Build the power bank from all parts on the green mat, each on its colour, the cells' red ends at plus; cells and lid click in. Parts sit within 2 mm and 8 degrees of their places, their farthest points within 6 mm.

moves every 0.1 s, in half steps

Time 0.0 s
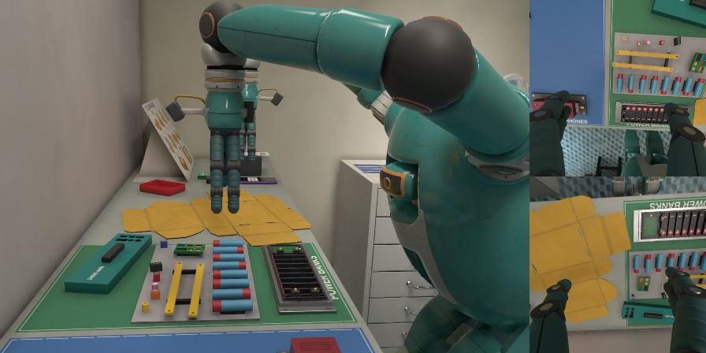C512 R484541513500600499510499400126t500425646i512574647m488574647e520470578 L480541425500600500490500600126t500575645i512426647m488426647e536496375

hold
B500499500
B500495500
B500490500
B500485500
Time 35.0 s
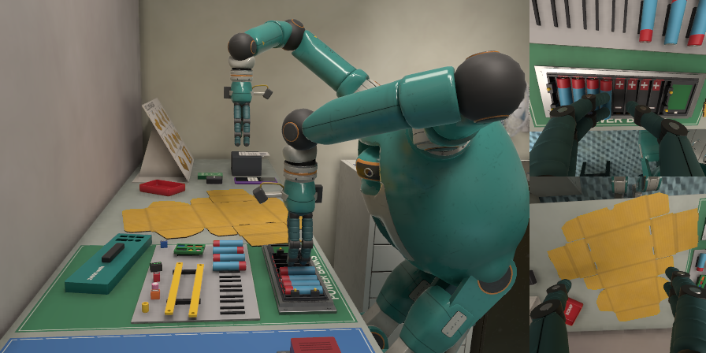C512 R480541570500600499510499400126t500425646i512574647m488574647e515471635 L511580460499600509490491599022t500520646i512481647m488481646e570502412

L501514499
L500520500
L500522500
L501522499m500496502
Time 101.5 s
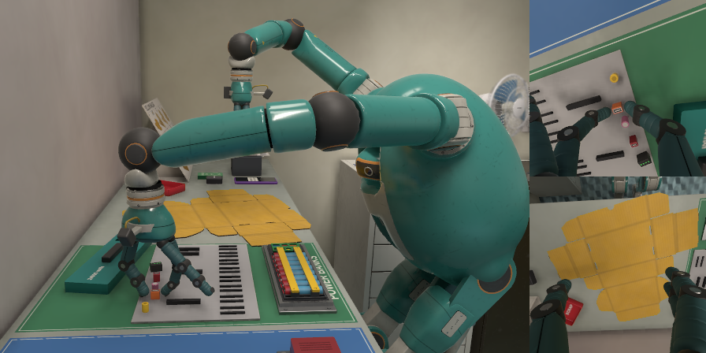C512 R480541570500600499510499400126t500425646i512574647m488574647e515470635 L450588436504600501404504527061t500518646i512395627m488483647e521517438

hold
Lt500497500m500505500
Lm500504500
Lt500499500m500506499
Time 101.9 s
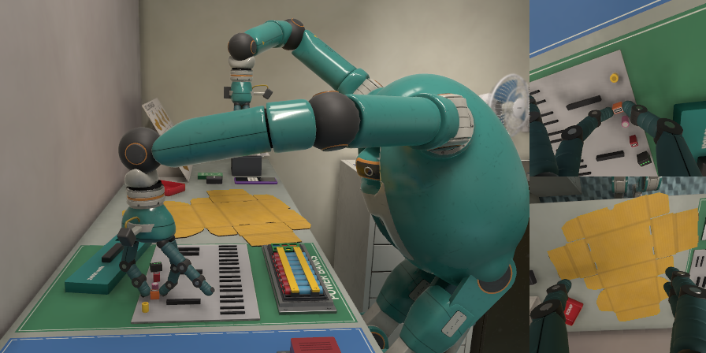C512 R480541570500600499510499400126t500425646i512574647m488574647e515470635 L450588436504600501404504527056t500515646i512395627m488487648e521517438

Lt500498499m500507498
Lt500496498m500508497
Lt500495497m500509497
Lt500493497m500509496
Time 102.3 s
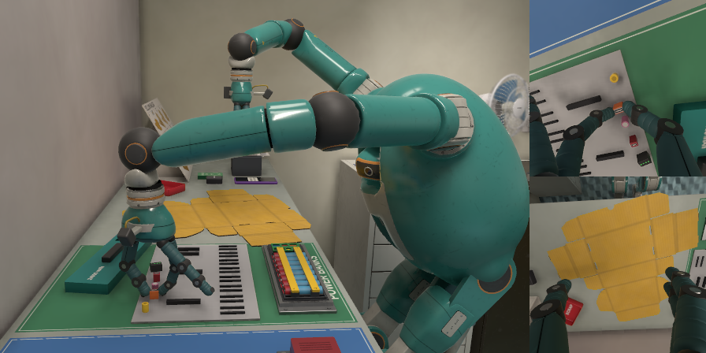C512 R480541570500600499510499400126t500425646i512574647m488574647e515470635 L450588436504600501404504527055t500515645i512395627m488489647e521517438

Lt500492497
hold
hold
L500496500
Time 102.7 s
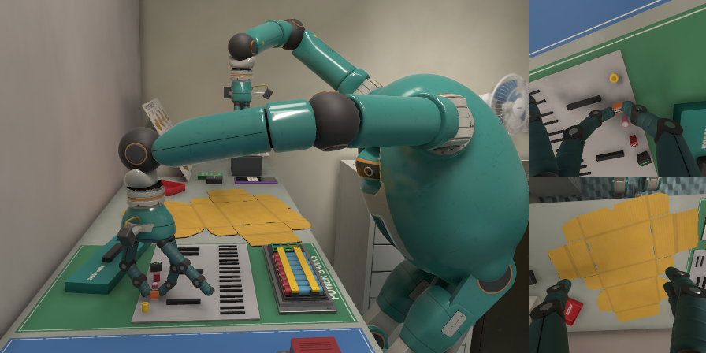C512 R480541570500600499510499400126t500425646i512574647m488574647e515470635 L450588436504600501404504527055t500514645i512395627m488489647e521517438

L500492500
L500484500
L501476501
L510470510
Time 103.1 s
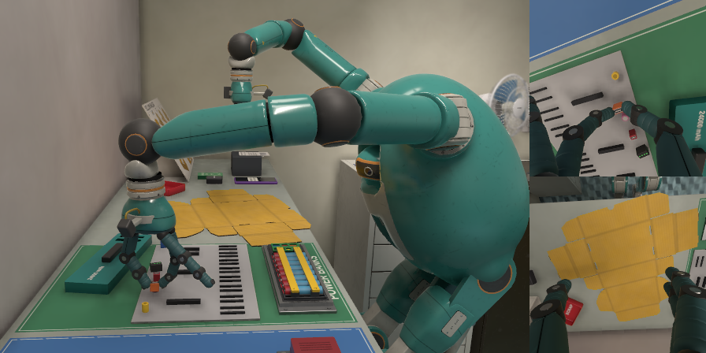C512 R480541570500600499510499400126t500425646i512574647m488574647e515470635 L450583436504600501404504527055t500514645i512395627m488489647e521515438

L525470523
L548476543501502499500
L569484562501504499500
L580490573500504500500
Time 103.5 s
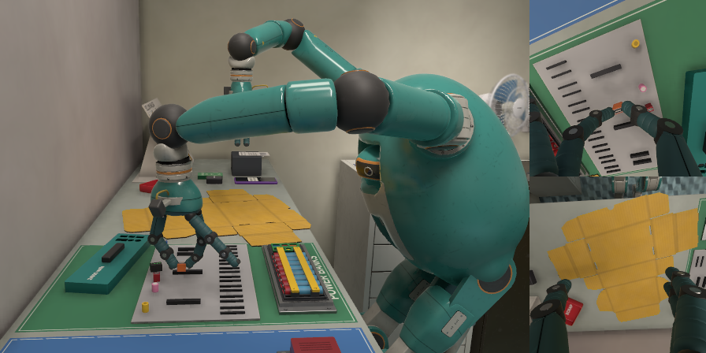C512 R480541570500600499510499400126t500425646i512574647m488574647e515470635 L462579447504600501404504529055t500514645i512395627m488489647e530509430

Re501500501 L582498576500504500500e547472468
L584502577501504499500e538476476
L584500577501504499500e530484482
L582500576501504499500e526486486
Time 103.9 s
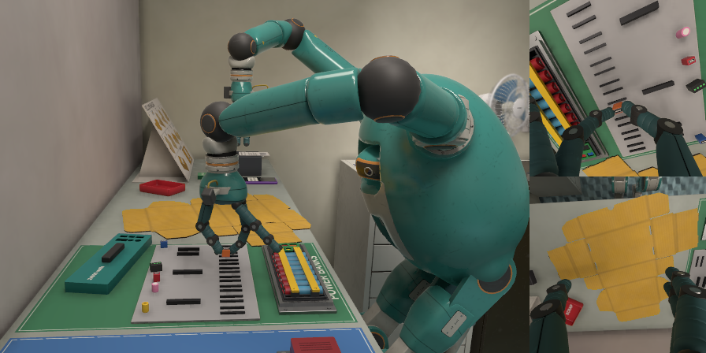C512 R480541570500600499510499400126t500425646i512574647m488574647e515470635 L480578463504600500405504532055t500514645i512395627m488489647e539504424

L582502576501504499500
L582502576501504499500
L582498576501504499500
L582500576501504499500
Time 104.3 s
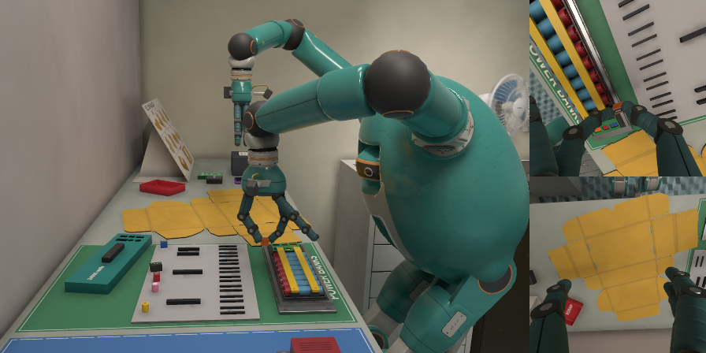C512 R480541570500600499510499400126t500425646i512574647m488574647e515470635 L499579480504600500406504534055t500514645i512395627m488489647e542502423

L580502576501504499500
L566504562500504497500e481492512
L548506543e481490515
L525504523501502499500e491498506
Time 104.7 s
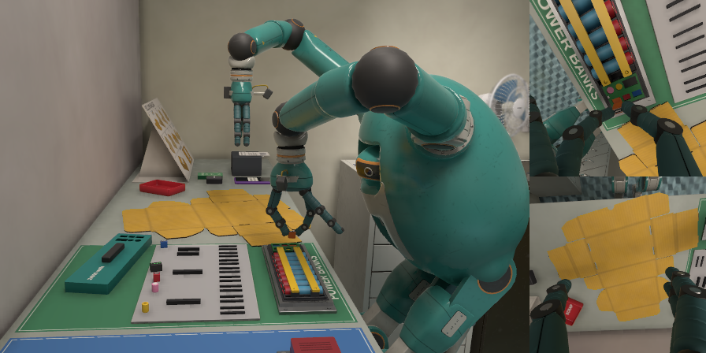C512 R480541570500600499510499400126t500425646i512574647m488574647e515470635 L512580492505600499407504537055t500514645i512395627m488489647e538500426

hold
L500500500
hold
hold
L499506496501500496500
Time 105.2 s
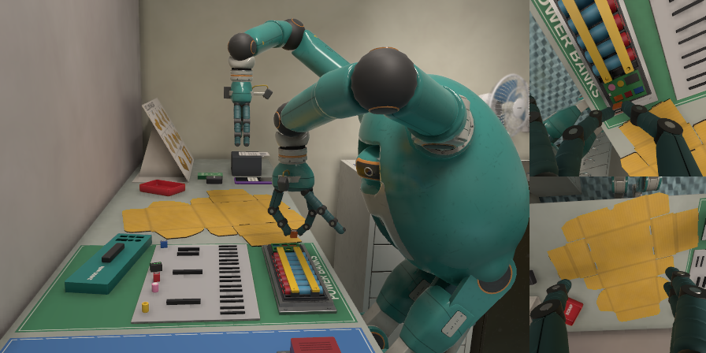C512 R480541570500600499510499400126t500425646i512574647m488574647e515470635 L512580492505600500407504537055t500514645i512395627m488489647e538501426

L497512491503500494500
L497514491503500494500
L499512496
L500510500
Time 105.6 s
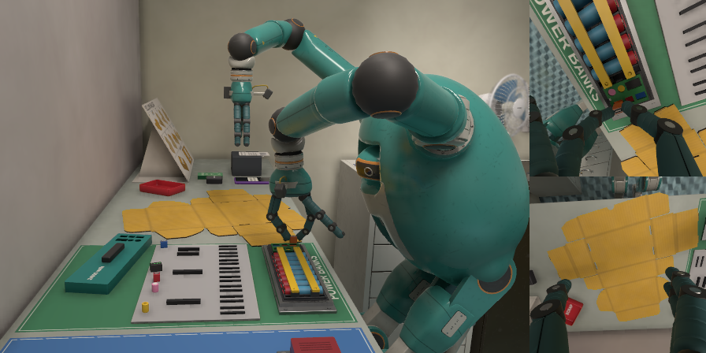C512 R480541570500600499510499400126t500425646i512574647m488574647e515470635 L512582491509600502407507537055t500514645i512395627m488489647e538502425

L500508500
L500504500
hold
hold
L499502501
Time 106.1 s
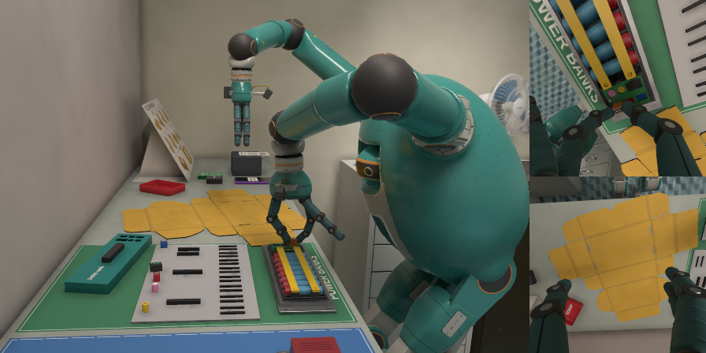C512 R480541570500600499510499400126t500425646i512574647m488574647e515470635 L512583491509600502407507537055t500514645i512395627m488489647e538503425

L500504503499500501500
L501506501
L500506500
hold
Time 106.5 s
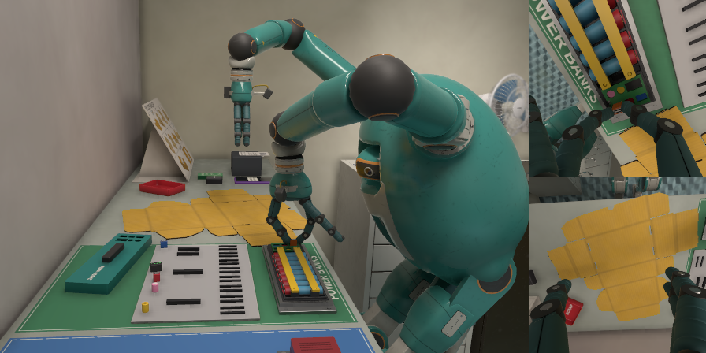C512 R480541570500600499510499400126t500425646i512574647m488574647e515470635 L512584491508600501407507537054t500513645i512395627m488489647e537503425

L500504500
Lt500501501m500503499
Lm500505499
Lt500505501m500499499
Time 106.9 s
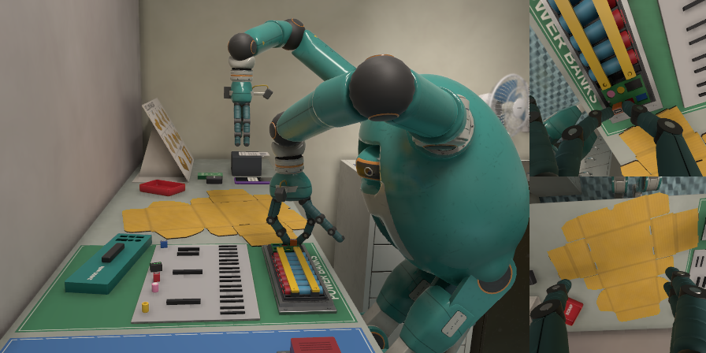C512 R480541570500600499510499400126t500425646i512574647m488574647e515470635 L512584491508600501407507537056t500514645i512395627m488488647e537503425

Lt500506499m500497499
Lm500496499
Lt500506499m500495500
Lt500504500m500498501
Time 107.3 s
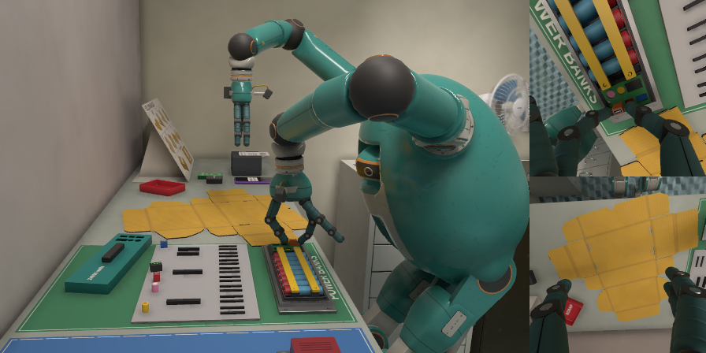C512 R480541570500600499510499400126t500425646i512574647m488574647e515470635 L512585491508600501407507537063t500519644i512395627m488484646e537503425

Lt500501500m500500501
Lt500497501
Lt500497502
Lt500497502m500501500
L501502499t500496502
Lt500496501
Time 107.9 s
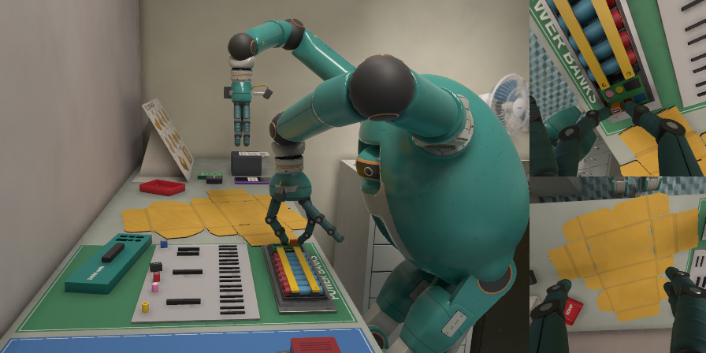C512 R480541570500600499510499400126t500425646i512574647m488574647e515470635 L512584491507600501407506537060t500517646i512395627m488484647e537503425

Lt500496500
Lt500498499
L501502499t500501497i500502501
L500494500t500504496
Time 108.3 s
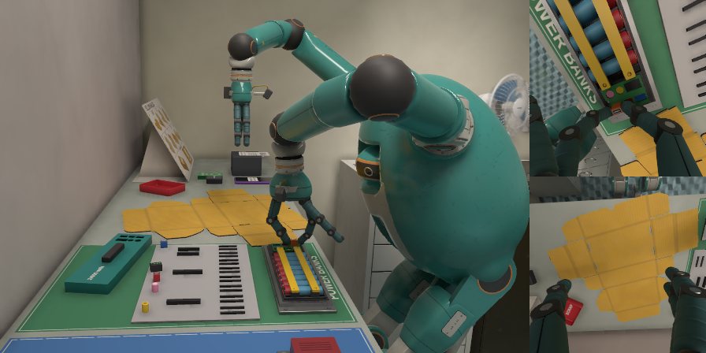C512 R480541570500600499510499400126t500425646i512574647m488574647e515470635 L512584491508600501407507537056t500514644i512397628m488485647e537503425

L499486501500500500500t500506496
L497480503499500501500t500503500i500498498
L501482501496500501500t500501502
L516488499496500501500t500499503m500499499
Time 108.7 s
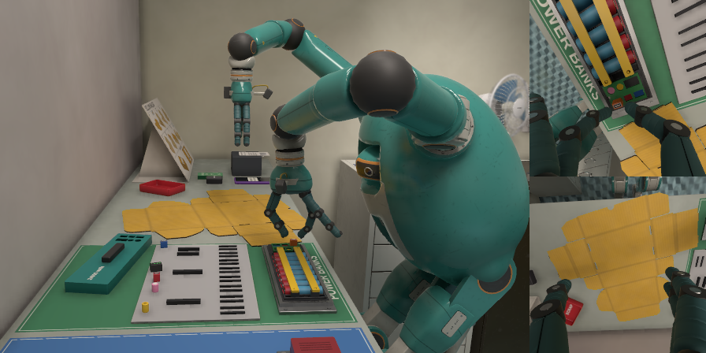C512 R480541570500600499510499400126t500425646i512574647m488574647e515470635 L512581491507600499407507537059t500518644i512400631m488485647e537502426

L528496500496500501500t500499502
L524502499496500501500i500497497
L513506499
L503508500
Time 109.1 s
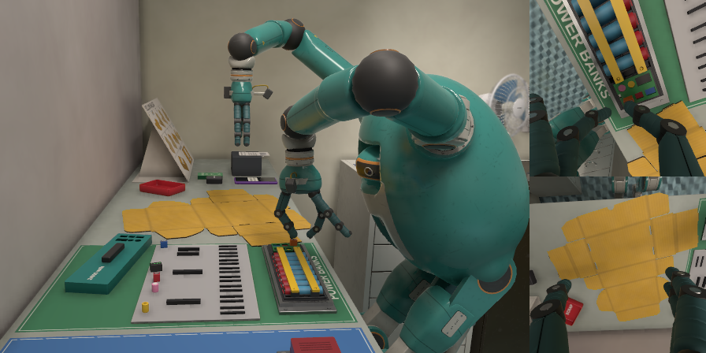C512 R480541570500600499510499400126t500425646i512574647m488574647e515470635 L516581491506600497407507537059t500517645i512399631m488484646e538501425

L500508500
L499508499
L499510499t500501501
Lt500502502
L501508499t500504503
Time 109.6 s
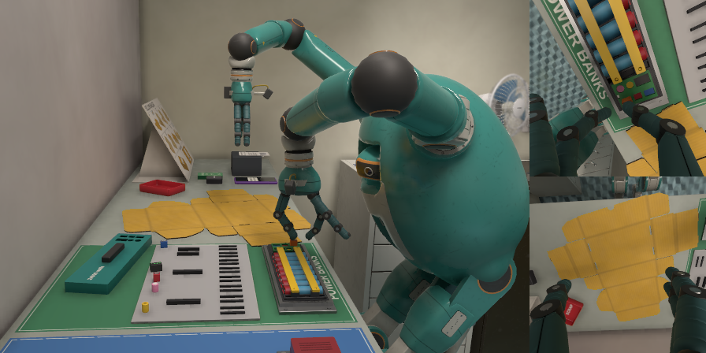C512 R480541570500600499510499400126t500425646i512574647m488574647e515470635 L516582491505600497407506537056t500515644i512399631m488484646e538502425

Lt500505504
Lt500507504
L501508499t500509504
L501502499t500511503
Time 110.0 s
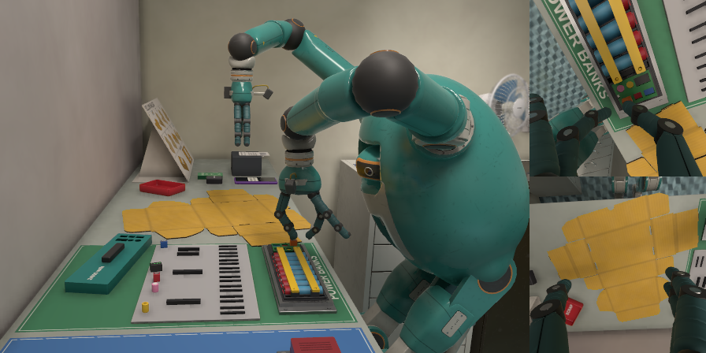C512 R480541570500600499510499400126t500425646i512574647m488574647e515470635 L516581491505600497407506537057t500516646i512399631m488484646e538502425

L497494497500496497500t500511502
L479490487501484499500t500510500e509492497
L455490474500468500500t500502498e511490494
L428494458500448500500t500495498e510500493
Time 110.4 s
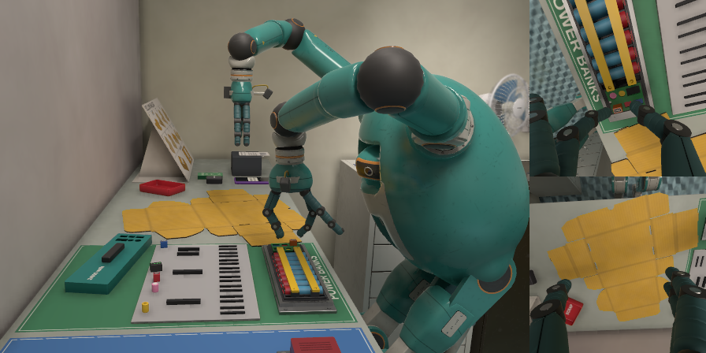C512 R480541570500600499510499400126t500425646i512574647m488574647e515470635 L509579487506600499402506520066t500525646i512399631m488484646e540500424

L406498446500432500500t500493499e504502496
L396500439501426501500t500494499
L395500441501424501500
L396500442501424501500t500498500
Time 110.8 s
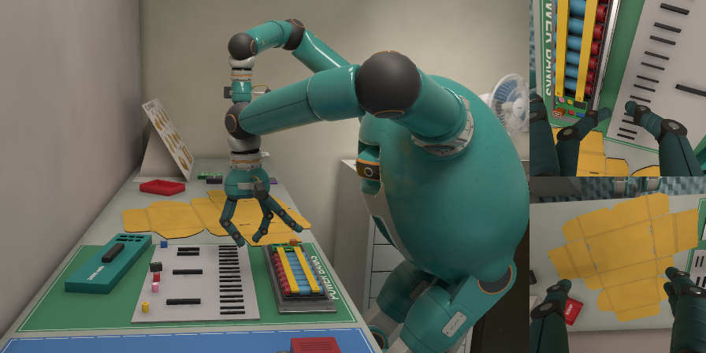C512 R480541570500600499510499400126t500425646i512574647m488574647e515470635 L486579475506600504407507463060t500518645i512399631m488484646e539502425

L396500442500426503500
L397500441500426503500
L397500441500426503500e461508529
L396504442500426503500
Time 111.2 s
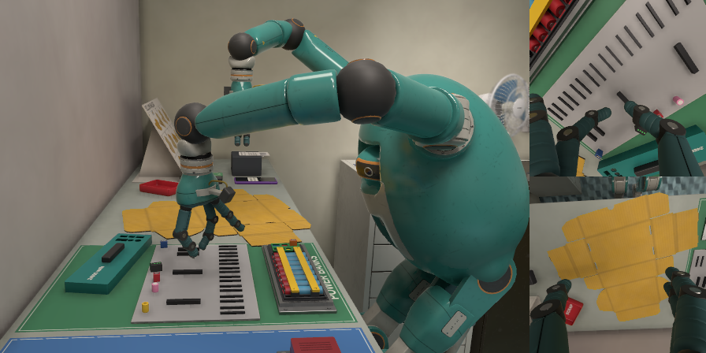C512 R480541570500600499510499400126t500425646i512574647m488574647e515470635 L463579462502600507442507419059t500518646i512399631m488484646e532505429

L402508445499428504500
L427520457497446503500
L454524473499466501500
L478518488499484501500
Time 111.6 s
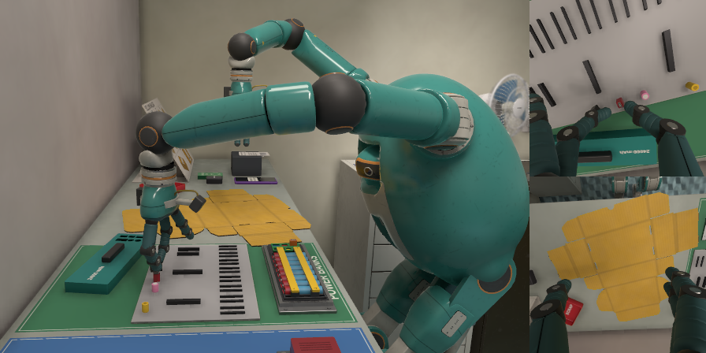C512 R480541570500600499510499400126t500425646i512574647m488574647e515470635 L449583454499600507474507404059t500518646i512399631m488484646e523510437

L494506497
hold
hold
hold
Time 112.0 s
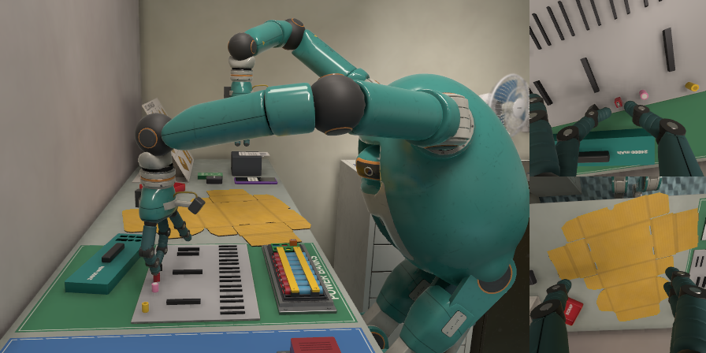C512 R480541570500600499510499400126t500425646i512574647m488574647e515470635 L449583454498600507474506403059t500518646i512399631m488484646e522510438

L500508500500504500500
L499516499500506500500
L499518499
L500516500499502501500
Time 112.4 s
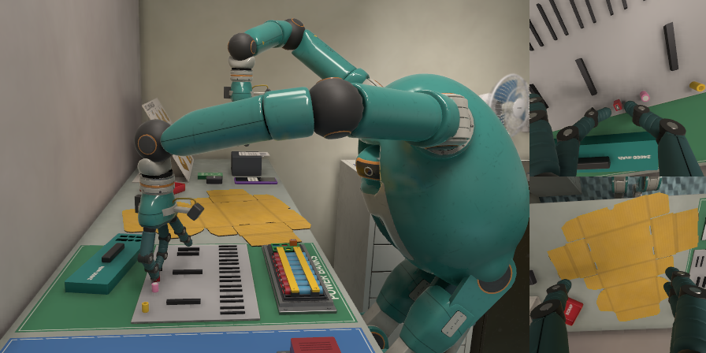C512 R480541570500600499510499400126t500425646i512574647m488574647e515470635 L449586454498600507472506404059t500518646i512399631m488484646e522512438

L500512500
L501508499
hold
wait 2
Lt500493500m500505500
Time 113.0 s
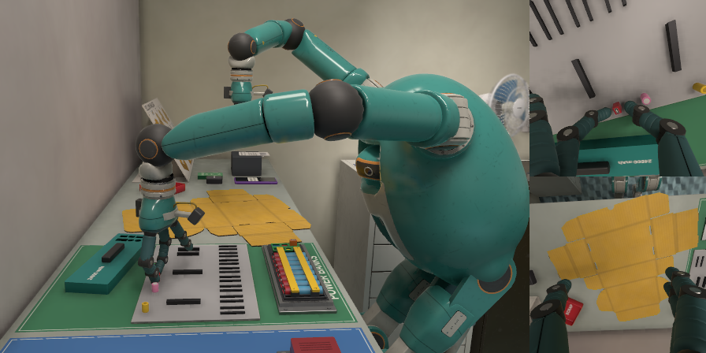C512 R480541570500600499510499400126t500425646i512574647m488574647e515470635 L449588454498600506471505404059t500518646i512399631m488484646e522513438

hold
Lm500505500
Li500497497m500506499
Lm500506499
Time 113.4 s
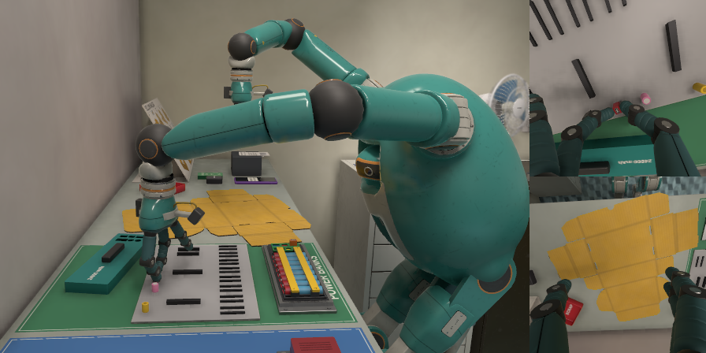C512 R480541570500600499510499400126t500425646i512574647m488574647e515470635 L449588454498600506471505404050t500511646i512399631m488489646e522513438

Lm500506499
Lt500498499m500506499
Lt500496498m500507498
Lt500495497m500508497
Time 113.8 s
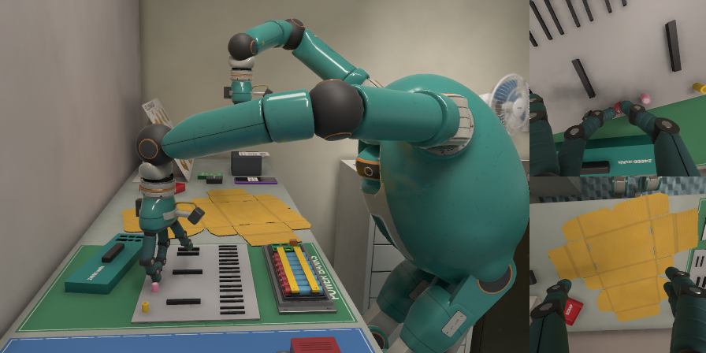C512 R480541570500600499510499400126t500425646i512574647m488574647e515470635 L449588454498600506471505404050t500512646i512399631m488491647e522513438

Lt500494497m500509496
Lt500493496
hold
hold
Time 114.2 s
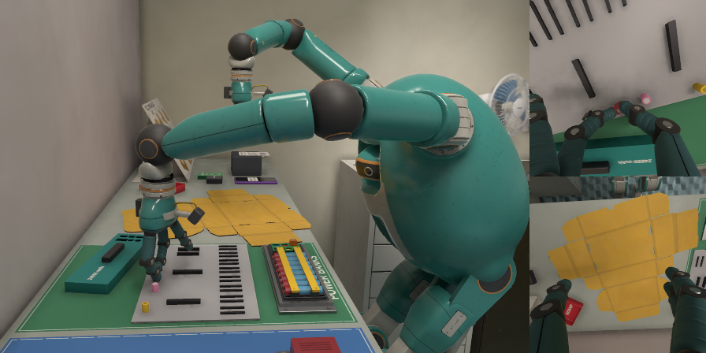C512 R480541570500600499510499400126t500425646i512574647m488574647e515470635 L449588454498600506471505404048t500511645i512399631m488492646e522513438

L500496500
L500490500
L500482500
L501476501
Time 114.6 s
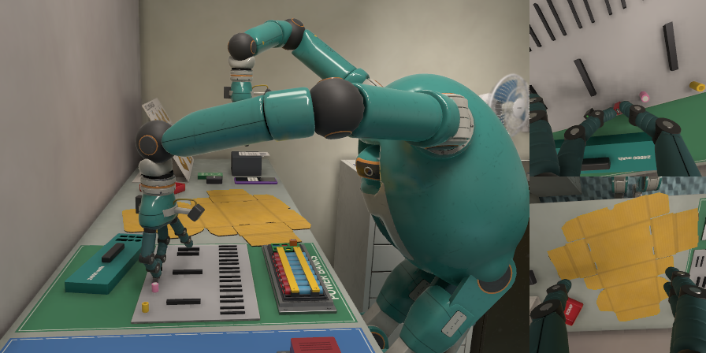C512 R480541570500600499510499400126t500425646i512574647m488574647e515470635 L449586454498600506471505404048t500511644i512399631m488492646e522512437

L511472509501502499500
L527470519
L553476535500504500500
L580484550500508500500
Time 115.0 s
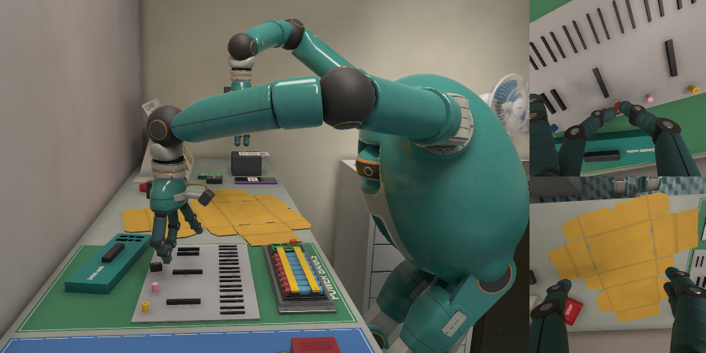C512 R480541570500600499510499400126t500425646i512574647m488574647e515470635 L455580458499600506469506405048t500511644i512399631m488492646e527507433

L591492559500510500500
L593498561500510500500e543472472
L593500561501510499500
L594500562501510499500
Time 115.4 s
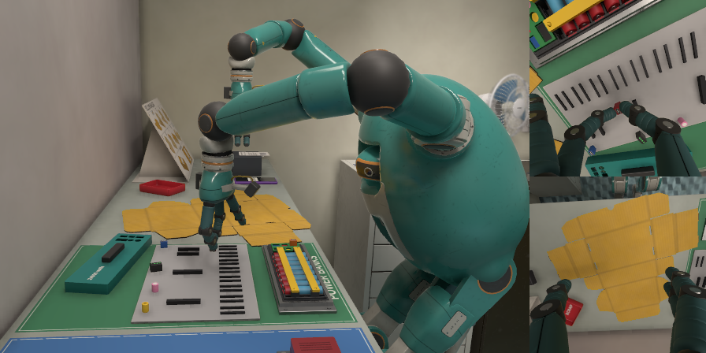C512 R480542570500600499510499400126t500425646i512574647m488574647e515470635 L476579471498600506463505407048t500511644i512399631m488492646e537501426

L594500562501510499500
L593500561500510497500
L593502561500510497500
L588502559501508499500
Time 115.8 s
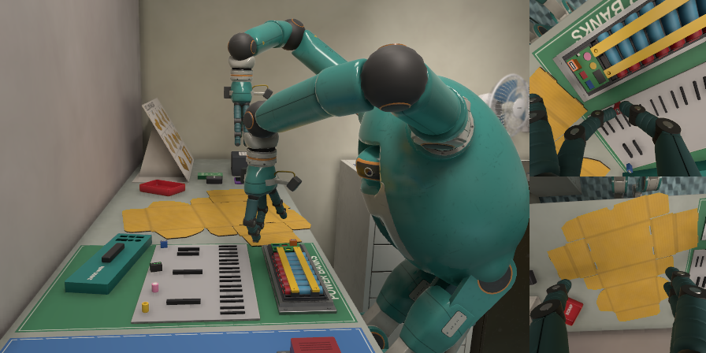C512 R480541570500600499510499400126t500425646i512574647m488574647e515470635 L496579484499600505456505410048t500511644i512399631m488492646e541500424

L572504548501506499500e500490503
L552506533501506499500
L528504517
hold
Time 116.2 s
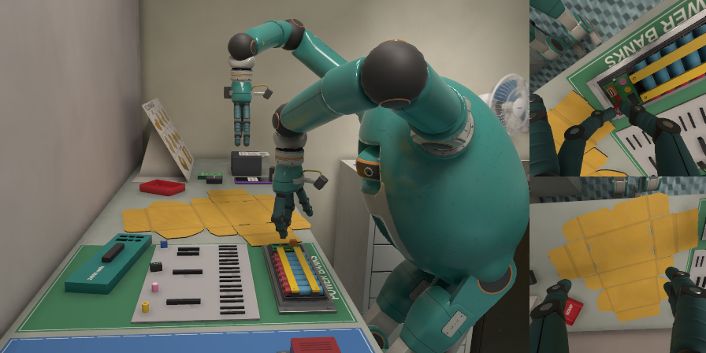C512 R480541570500600499510499400126t500425646i512574647m488574647e515470635 L508580492499600506452505412048t500511644i512399631m488492646e541498424

hold
hold
L501506499511492500500
L506512497520484500500
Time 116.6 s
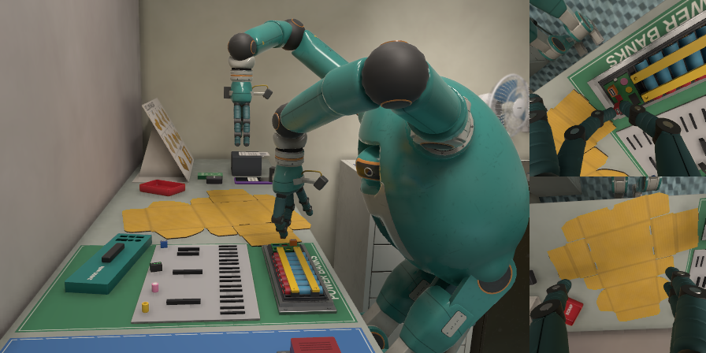C512 R480541570500600499510499400126t500425646i512574647m488574647e515470635 L508580492499600509455508411048t500511644i512399631m488492646e542499423

L507514496514488500500
L504514499508494500500
L500512500503498500500
L500508500
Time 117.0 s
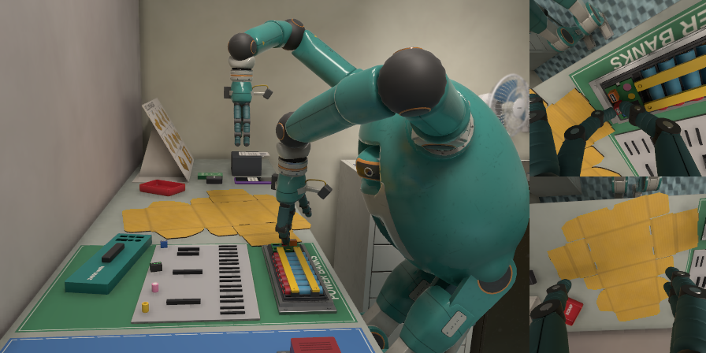C512 R480541570500600499510499400126t500425646i512574647m488574647e515470635 L509583492499599517460515410048t500511644i512399630m488492646e546501420

hold
L500500500
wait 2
L500502500
L501504499
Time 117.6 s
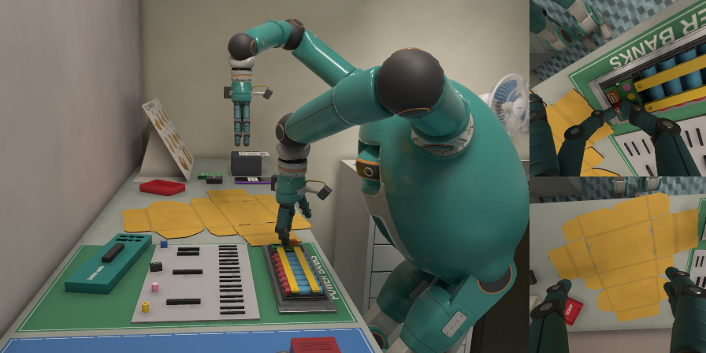C512 R480541570500600499510499400126t500425646i512574647m488574647e515470635 L509584492499599517460515410048t500511644i512399630m488492646e546501421

L501508499
L500508500
hold
Lt500499501i500497497m500504498
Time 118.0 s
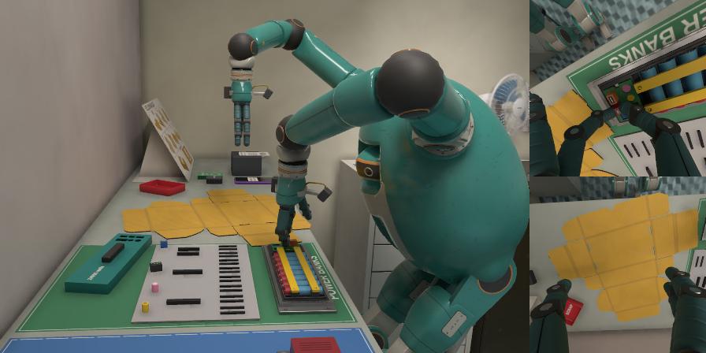C512 R480541570500600499510499400126t500425646i512574647m488574647e515470635 L509584491498599517460515410048t500510644i512399630m488491646e546501420

Lt500497501m500507497
Lt500496501m500509496
Lt500496501
L500508500500500500500t500497500m500509496
hold
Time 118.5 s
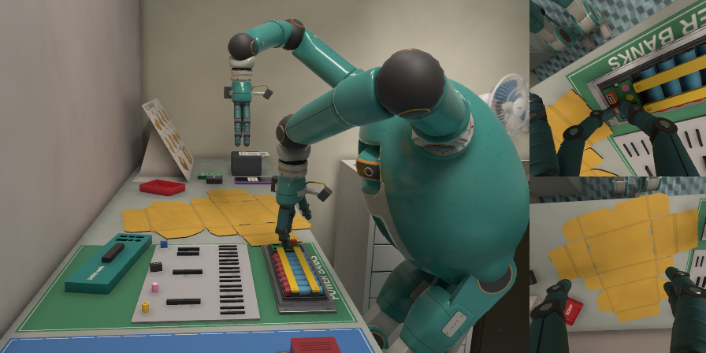C512 R480541570500600499510499400126t500425646i512574647m488574647e515470635 L509584491498599516460514409047t500509645i512399630m488490647e546501420

L501510501t500498500m500509496
hold
L500500500500500500500
Lt500499500
hold
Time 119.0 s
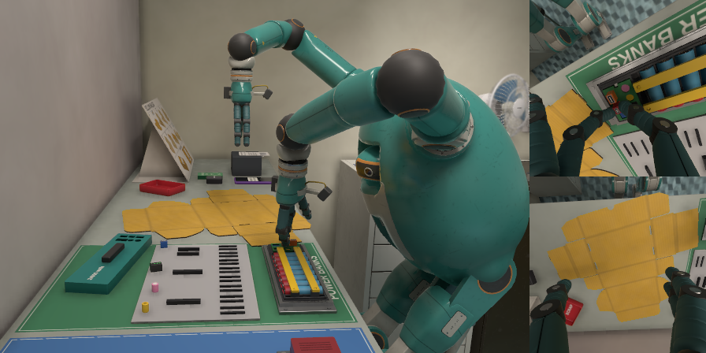C512 R480541570500600499510499400126t500425646i512574647m488574647e515470635 L509584491498599516460514409048t500510646i512398630m488490647e546501420

hold
Li500497497
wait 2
L499498499
L497498500500504500500
L499498501500508500500
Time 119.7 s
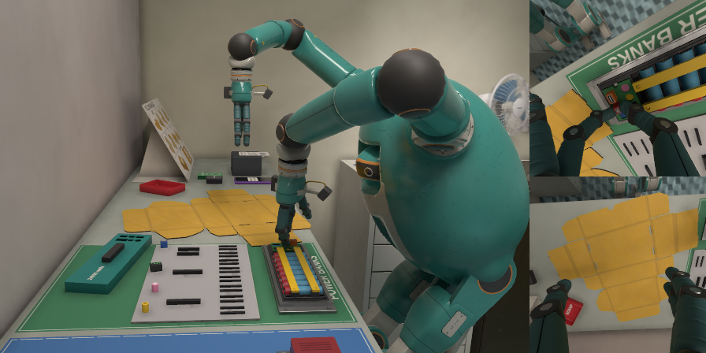C512 R480541570500600499510499400126t500425646i512574647m488574647e515470635 L509584491498599516459514410049t500511646i512398630m488491646e546501420

L499500501500508500500m500509496
L499504501
L499506501
L500506500i500497497m500503499
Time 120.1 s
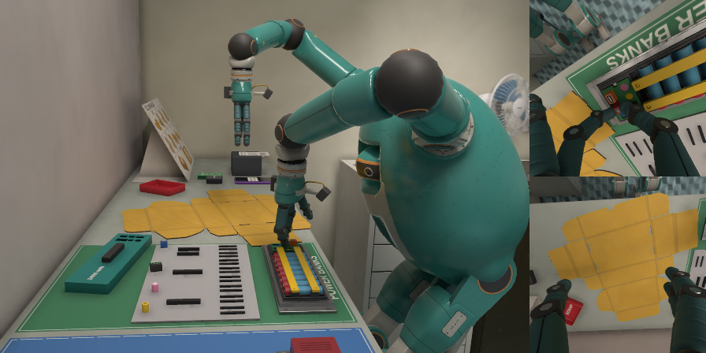C512 R480541570500600499510499400126t500425646i512574647m488574647e515470635 L509584491499599516456514411049t500510646i512398630m488491646e545501421

L500506500m500506498
Lm500507498
Li500497497m500508497
Lm500509497
Li500497497m500509496
Li500497497
L500500500m500509496
Li500497497
Li500497497m500509496
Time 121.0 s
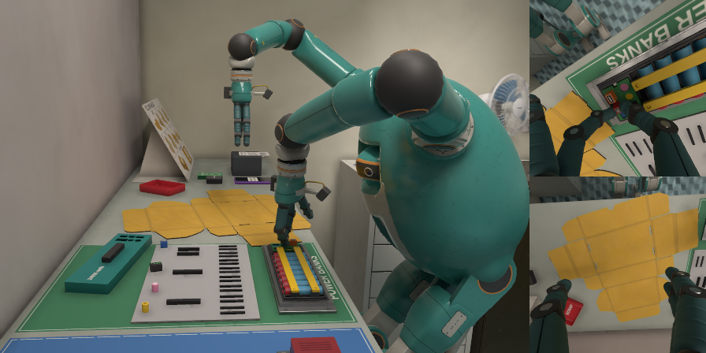C512 R480541570500600499510499400126t500425646i512574647m488574647e515470635 L509584491499599516456514411050t500511646i512397628m488491646e545501421

Li500497497
Li500497497
Li500497497
L499504499
hold
Li500499499
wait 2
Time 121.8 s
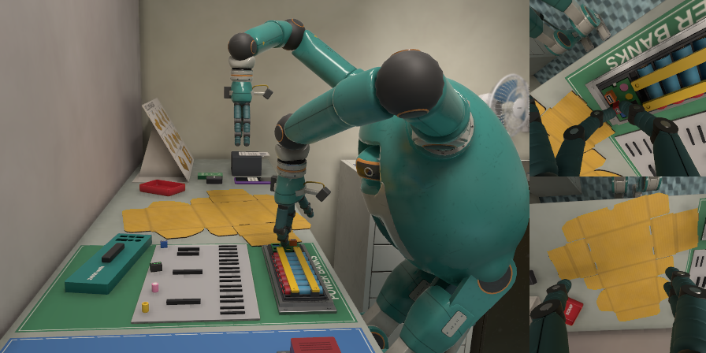C512 R480541570500600499510499400126t500425646i512574647m488574647e515470635 L509584491499599516456514411051t500510646i512394626m488491646e545502421

L500500500
L500496500
L499496501500502500500
L499498501500504500500m500504499
